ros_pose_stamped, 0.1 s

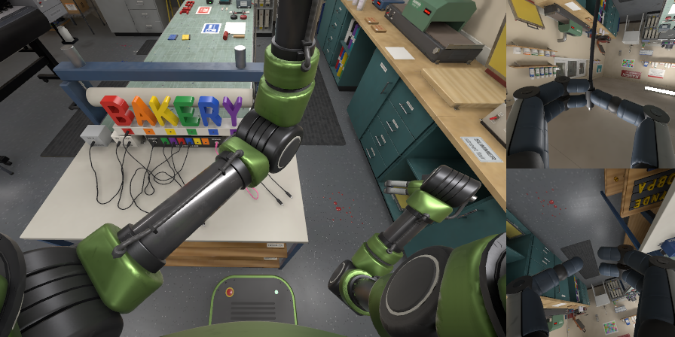R 423 -487 162, 49 11 -86, 11 98 19, 18, tips 0 -18 130, 12 17 130, -12 17 130. L 608 -109 770, 83 -52 -21, 53 85 0, 2, tips 0 9 125, 12 -10 130, -12 -10 131. Base. Head 0 55. Camera 106 -3 747, 57 0 -82, 0 -100 0
right_pose: {position: {x: 0.4231, y: -0.4867, z: 0.1616}, orientation: {x: 0.076, y: 0.962, z: 0.079, w: 0.249}}
right_gripper: {position: 0.0177}
right_thumb: {thumb_x: 0.0000, thumb_y: -0.0179, thumb_z: 0.1296}
right_index: {index_x: 0.0115, index_y: 0.0169, index_z: 0.1302}
right_middle: {middle_x: -0.0115, middle_y: 0.0169, middle_z: 0.1300}
left_pose: {position: {x: 0.6080, y: -0.1086, z: 0.7699}, orientation: {x: 0.213, y: 0.749, z: -0.172, w: 0.603}}
left_gripper: {position: 0.0016}
left_thumb: {thumb_x: 0.0000, thumb_y: 0.0086, thumb_z: 0.1249}
left_index: {index_x: 0.0115, index_y: -0.0097, index_z: 0.1296}
left_middle: {middle_x: -0.0115, middle_y: -0.0104, middle_z: 0.1306}
base: {forward: 0.0000, left: 0.0000, turn_left: 0.000}
head: {pan: -0.001, tilt: 0.960}

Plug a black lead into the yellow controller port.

right_pose: {position: {x: 0.4231, y: -0.4867, z: 0.1617}, orientation: {x: 0.076, y: 0.962, z: 0.079, w: 0.249}}
right_gripper: {position: 0.0180}
right_thumb: {thumb_x: 0.0000, thumb_y: -0.0180, thumb_z: 0.1294}
right_index: {index_x: 0.0115, index_y: 0.0176, index_z: 0.1303}
right_middle: {middle_x: -0.0115, middle_y: 0.0176, middle_z: 0.1302}
left_gripper: {position: 0.0000}
left_thumb: {thumb_x: 0.0000, thumb_y: -0.0070, thumb_z: 0.1142}
left_index: {index_x: 0.0115, index_y: 0.0054, index_z: 0.1196}
left_middle: {middle_x: -0.0115, middle_y: 0.0077, middle_z: 0.1195}
base: {forward: 0.0001, left: 0.0000, turn_left: 0.000}
